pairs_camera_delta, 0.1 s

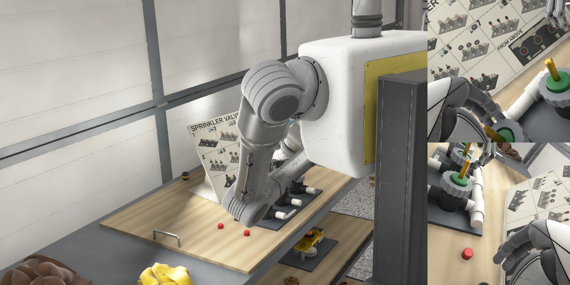R 340 67 1911, 7 95 30, -89 19 -41, 63, tips 12 12 134, 25 90 135, 7 91 136, -11 44 71. L 227 139 1642, 7 95 30, 62 19 -76, 52, tips 13 -17 134, 26 -85 136, 7 -84 135, -11 -47 60. Base. Camera 741, -7 -95 -30

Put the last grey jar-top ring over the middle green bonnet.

R: position x=+0 y=+0 z=+0 grip=-1 thumb thumb_x=+0 thumb_y=+0 thumb_z=+0 middle middle_x=+0 middle_y=+0 middle_z=+0 ring ring_x=+0 ring_y=+0 ring_z=+0 | L: position x=+0 y=+0 z=+0 rotation rx=+0.1 ry=+2.9 rz=+0.9 grip=-15 thumb thumb_x=+0 thumb_y=-21 thumb_z=-4 index index_x=-2 index_y=+11 index_z=-2 middle middle_x=+0 middle_y=+11 middle_z=-2 ring ring_x=+0 ring_y=+0 ring_z=+0 | base forward=+0 left=+0 turn_left=+0.0
